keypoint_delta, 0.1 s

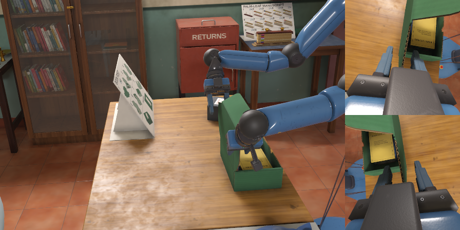R 156 610 1402, 6 71 -70, -100 1 -7, 52. L 178 611 1094, -6 71 70, 100 0 8, 42. Base. Camera 788, -2 41 91, 100 4 0

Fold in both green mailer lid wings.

R500500500 L499499500 B500500500
